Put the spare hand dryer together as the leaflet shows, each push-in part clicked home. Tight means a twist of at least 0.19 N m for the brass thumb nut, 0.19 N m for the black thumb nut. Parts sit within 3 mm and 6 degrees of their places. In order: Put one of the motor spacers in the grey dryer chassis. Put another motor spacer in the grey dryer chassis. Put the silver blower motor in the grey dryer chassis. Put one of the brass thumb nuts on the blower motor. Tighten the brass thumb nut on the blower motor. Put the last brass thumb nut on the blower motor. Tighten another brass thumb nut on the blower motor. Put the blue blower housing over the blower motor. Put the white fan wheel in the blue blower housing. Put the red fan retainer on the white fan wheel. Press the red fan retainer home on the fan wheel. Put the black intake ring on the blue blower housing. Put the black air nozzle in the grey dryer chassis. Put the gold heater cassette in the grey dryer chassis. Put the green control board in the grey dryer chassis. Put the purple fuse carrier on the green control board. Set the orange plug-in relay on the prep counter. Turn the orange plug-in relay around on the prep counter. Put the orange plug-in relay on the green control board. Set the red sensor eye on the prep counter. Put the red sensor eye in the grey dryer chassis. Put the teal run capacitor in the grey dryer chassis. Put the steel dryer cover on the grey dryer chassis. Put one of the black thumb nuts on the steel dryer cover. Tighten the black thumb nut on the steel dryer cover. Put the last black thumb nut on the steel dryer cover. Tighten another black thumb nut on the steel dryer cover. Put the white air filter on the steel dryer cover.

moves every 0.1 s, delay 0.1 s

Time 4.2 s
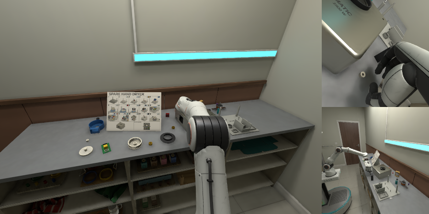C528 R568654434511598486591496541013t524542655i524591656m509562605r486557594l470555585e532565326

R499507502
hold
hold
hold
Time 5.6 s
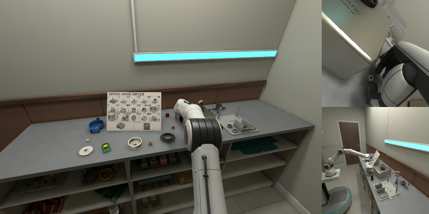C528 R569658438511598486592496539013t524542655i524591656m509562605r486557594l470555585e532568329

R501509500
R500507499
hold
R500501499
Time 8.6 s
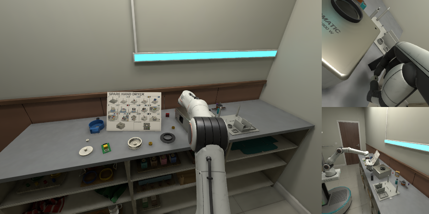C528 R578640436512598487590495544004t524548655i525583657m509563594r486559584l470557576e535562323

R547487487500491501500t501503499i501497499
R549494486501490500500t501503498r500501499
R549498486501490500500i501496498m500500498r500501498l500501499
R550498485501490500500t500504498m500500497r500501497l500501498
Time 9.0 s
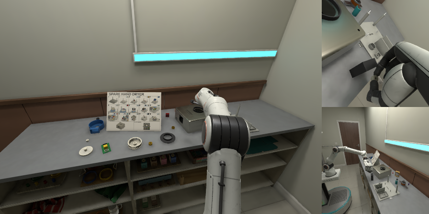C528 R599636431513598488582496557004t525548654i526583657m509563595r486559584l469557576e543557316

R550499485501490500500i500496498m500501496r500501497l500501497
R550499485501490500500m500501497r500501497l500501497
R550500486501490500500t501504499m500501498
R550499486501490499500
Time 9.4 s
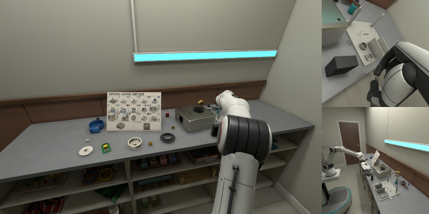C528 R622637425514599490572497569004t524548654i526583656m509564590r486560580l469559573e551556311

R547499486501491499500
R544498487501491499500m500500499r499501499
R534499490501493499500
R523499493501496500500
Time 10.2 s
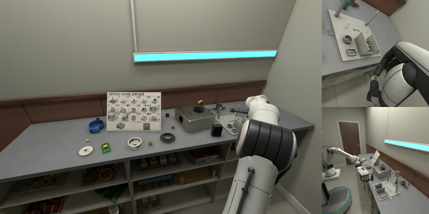C528 R643636419516599493561496579004t525548654i526583656m509564589r485561580l469559573e560558309

Rt500502499i500498499m500499503r500499502l501499502
Rm500499505r500498504l501499503
R498499499l501499504
Rm500499503r500499503
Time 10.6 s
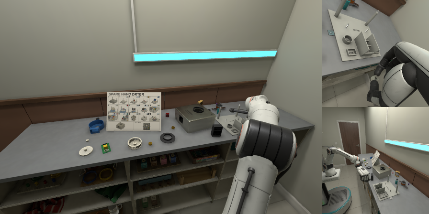C528 R643637419516599493561496579004t524548654i525583656m509563594r486559583l469558576e560557309

hold
hold
B503500500
B512498500
B524496500
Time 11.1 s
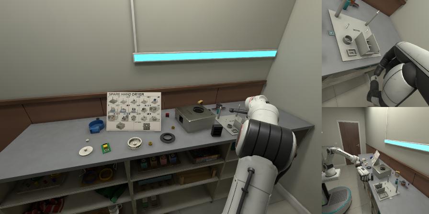C528 R643636419516599493561495579003t524548654i525583656m509562595r486559585l469558577e560557309

B537494500
B547492500
R499500501m500500502r500500501l501499501 B554491501
B560491501
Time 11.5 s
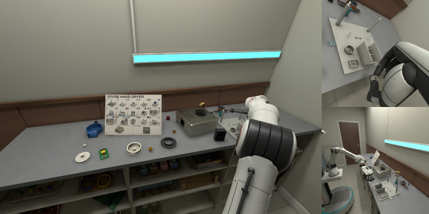C528 R643636419516599494561495579003t524548654i525583656m509562595r486559585l469558577e560557309

B561490500
B560490500
B557491500
B551492500
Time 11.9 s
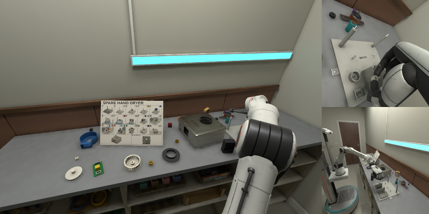C528 R643637419516598493561496579003t524548654i525583656m509562597r486559586l469557578e560557309

B543493501
B532495501
B520497500
B508499500
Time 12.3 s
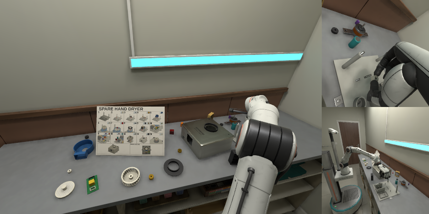C528 R643637419516598493561496579003t524548654i525583656m509562597r486559586l469557578e560557309

hold
hold
hold
hold
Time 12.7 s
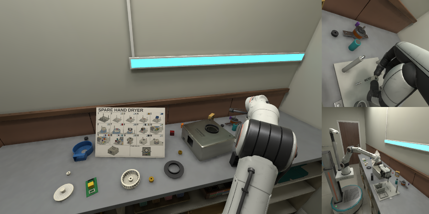C528 R643636419516598493561496579003t524548654i525583656m509562597r486559586l469557578e560557309

hold
hold
R501506501
R502515503
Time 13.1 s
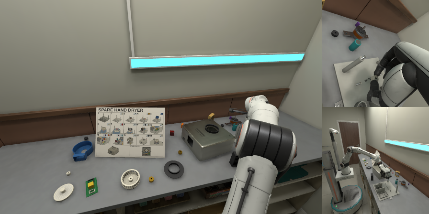C528 R643637419516598493561495579003t524548654i525583656m509562597r486559586l469557578e561558309

R501524502
R500528499
R499525498
R499516499
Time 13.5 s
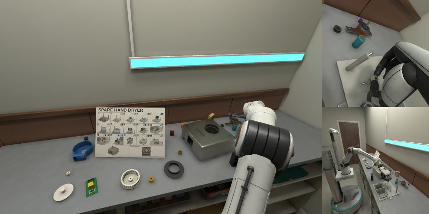C528 R644648420516598493561496579003t524548654i525583656m509562597r486559586l469557578e562560312

R499507499
hold
hold
hold
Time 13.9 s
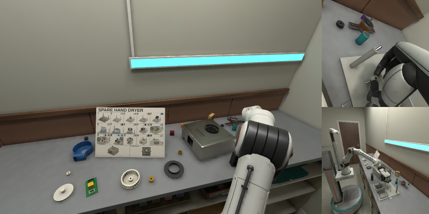C528 R644651420516598493561496579003t524548654i525583656m509562597r486559586l469557578e562561312

hold
R499503499500500499500
R499507498501500498500
R499509498
R500508498
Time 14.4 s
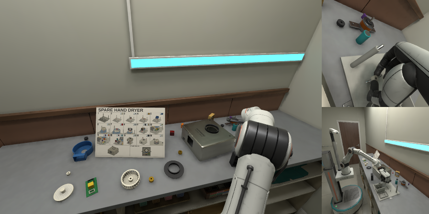C528 R644654420517598494561494579003t524548654i525583656m509562597r486559586l469557578e562561312

R500510499
R499512499
R499512499
R499511499
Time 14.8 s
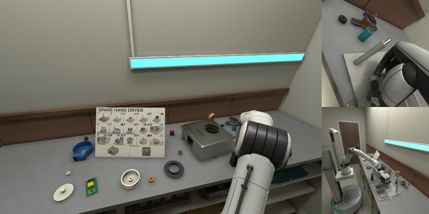C528 R644659420518598494561494579003t524548654i525583656m509562597r486559586l469557578e563562313

R499506499
Rt501502500
hold
Ri500497499m500501498r500500499l501501499
Rl500501499
R499501498t500501500i500499500m500499500l500500499
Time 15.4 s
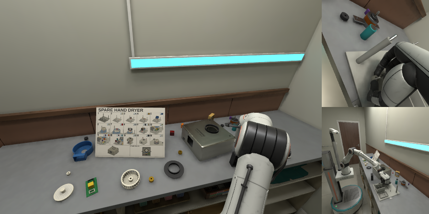C528 R644661420518598494561494579003t524548654i526583656m509562596r486559586l470557577e563562314

R499500498t500499500i500501500m500499502r500500501l500499501
R499499499t500498500i500502500r500500501
Rt500498500i500502500
Rt500497500i499503500
Rt500495500i499506500m500500501r500500501l501500501
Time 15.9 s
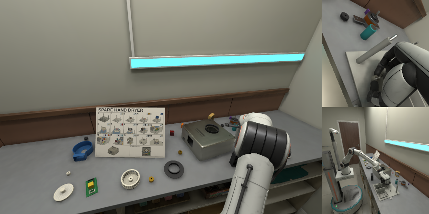C528 R644661420518598494561494579005t524546654i526585656m509562597r486559586l469556578e563562314

Rt500494501i499507501m500500503r500500503l501500502
Rm500499505l501499503
Rt501496501m500500506r500500503l501499504
Rt501497501r500500503
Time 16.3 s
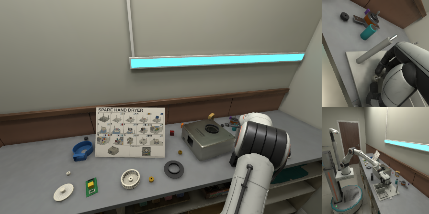C528 R644661420518598494561494579014t524541654i524592656m509561601r486558589l470556581e563562314

Rm499501503r500500503l500500503
Rt500499502i500499500r500499502
Rt500500501i500499500r500499502
Rt500503500i500497499m500500499r500499500l501500500
Rt500506499i500495498m500500496r500500496l501501496
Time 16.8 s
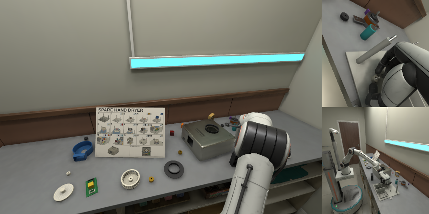C528 R644661420517598494561494579015t524540654i524592657m508562605r486558593l469555584e563562314

Rm500500495
R500495499t500499501i500501501m500500503r500500502l500500502
R500491499m500500503r500500503l500500503
R499488499m500500503r500500503
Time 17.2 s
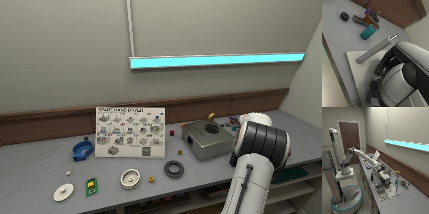C528 R644660420518598494561494579010t524544654i525590656m509561603r486557592l470556583e563562313

R499490499m500501502l500500501
R499493499r500500501
hold
hold
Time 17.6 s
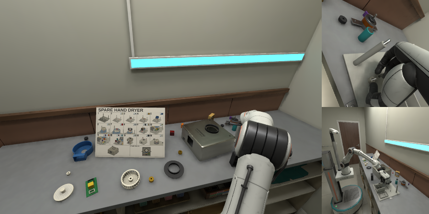C528 R644657420518598494561494579013t524542655i525591657m509562606r486557593l469556585e563561313

hold
R499487499
R498473499
R495459498
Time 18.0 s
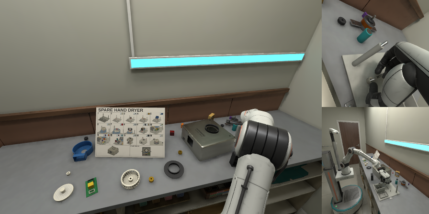C528 R644653420518598494561494579013t524542655i525591657m509562606r486558594l469556585e562561312

R490452497
R483450496
R475453494499499501500
R465460491
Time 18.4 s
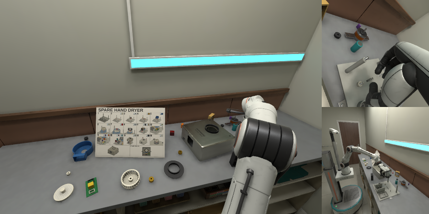C528 R638633419518598495560493579013t524542655i525591657m509562606r486558594l469556585e558555307

R457468490500499501500
R451479489500499502500
R449487488
R447495488499498502500
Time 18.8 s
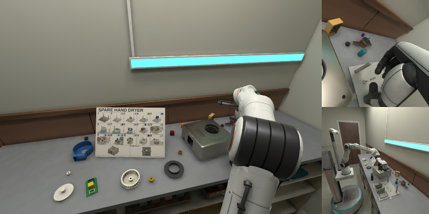C528 R620621415517599495559494580013t524542655i525591657m509562606r486558594l469556585e548548298

R446499488
R447503487499499502500
R446504487500498502500
R446504488500498502500
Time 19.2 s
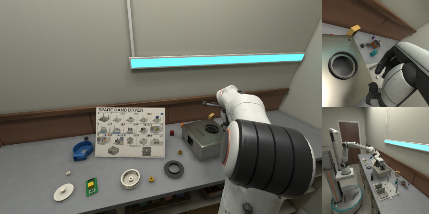C528 R594621409516599496557494582013t524542655i525591657m509562606r486558594l469556585e537542284

R446503488
R447504488499499502500
R447504488499498503500
R446504488499498503500
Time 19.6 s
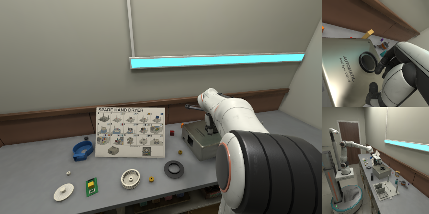C528 R570623404514599497555495583013t524542655i525591657m509562606r486558594l469556585e532540276

R447504488500498502500
R447505488500498502500
R448504488
R447504488499498502500
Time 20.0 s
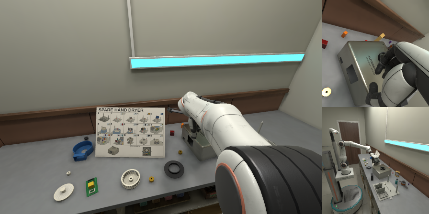C528 R547624400513599498554495584013t524542655i525591657m509562606r486558594l469556585e530539269

R446504488499498503500
R447504488
R447504489500498502500
R447505489500498502500
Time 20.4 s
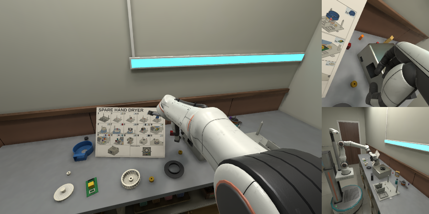C528 R526626395511599498552495585013t524542655i525591657m509562606r486558594l469556585e530539268

R452504489499498502500
R470503493499499502500
R489501498
hold
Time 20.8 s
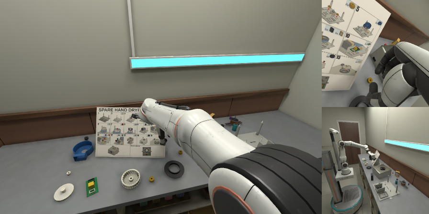C528 R510627392510599499551496586013t524542655i525591657m509562606r486558594l469556585e529539268

R501500500
hold
hold
hold
R502500500
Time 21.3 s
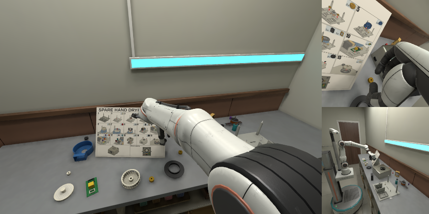C528 R510627392509600498550497586013t524542655i525591657m509562606r486558594l469556585e529539269

hold
hold
hold
R478501494500499500500
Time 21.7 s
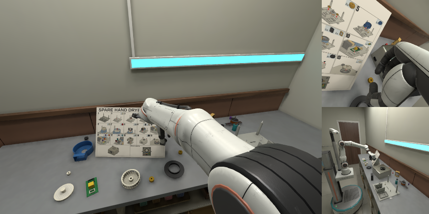C528 R510627392509600498550497586013t524542655i525591657m509562606r486558594l469556585e529539269

R456502490501499501500
R446503488501498501500
R446504488
R448504488500498501500
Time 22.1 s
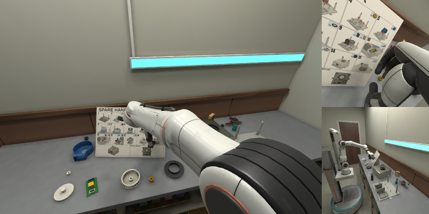C528 R489629388509600500549496587013t524542655i525591657m509562606r486558594l469556585e526540272

R448503489500498502500
R448503488
R447503488500498502500
R448503489
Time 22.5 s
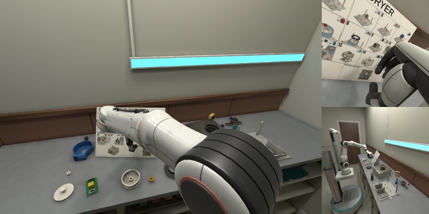C528 R468630383508600501547496588013t524542655i525591657m509562606r486558594l469556585e520541276

R448503488500498502500
R449504488
R448503488500498502500
R448503489500498502500
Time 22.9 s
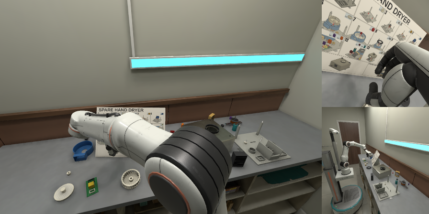C528 R445632379507600502545496589013t524542655i525591657m509562606r486558594l469556585e510544282

R448503489500498503500
R449503489
R449503488500498502500
R449503488500498502500
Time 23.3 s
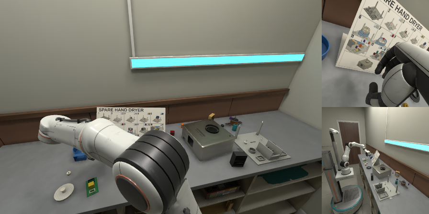C528 R419633373505600502543496590013t524542655i525591657m509562606r486558594l469556585e493551287

R448503488500498502500
R448503489501498502500
R450505489501498502500
R453512490500498502500
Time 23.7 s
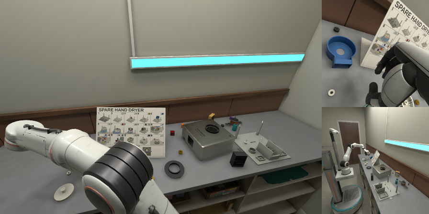C528 R398635369504600503541496591013t524542655i525591657m509562606r486558594l469556585e482559289

R457521491500498502500
R467533493
R480539495501499502500
R492534498
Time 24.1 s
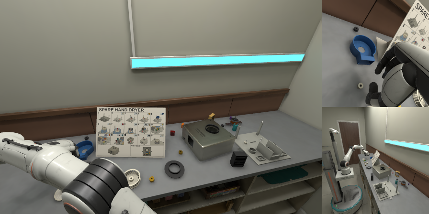C528 R381647365503600503540496592013t524542655i525591657m509562606r486558594l469556585e468573291

R499523499
R502510500
R502502500
hold
